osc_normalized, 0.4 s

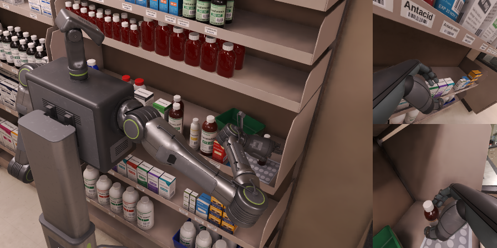R 500 -565 1210, 74 11 -66, 15 -99 0, 67, tips 18 13 148, 28 98 150, 8 98 149, -12 48 79, -25 47 71. L 329 111 949, -14 -82 -56, -98 17 0, 44, tips 18 -25 148, 28 -86 149, 8 -87 149, -12 -48 78, -25 -46 71. Camera -712 -930 2189, 68 43 -59, 56 -83 4

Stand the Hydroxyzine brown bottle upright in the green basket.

[0.000, 0.000, 0.000, 0.000, 0.000, 0.000, 0.08, 0.001, 0.026, 0.000, 0.000, -0.038, 0.000, 0.000, -0.037, 0.000, 0.000, 0.000, 0.000, 0.000, 0.000, 0.000, 0.000, 0.000, 0.000, 0.000, 0.000, 0.000, 0.23, 0.000, 0.000, 0.000, 0.000, 0.000, 0.000, 0.000, 0.000, 0.000, 0.000, 0.000, 0.000, 0.000, 0.000, 0.000]
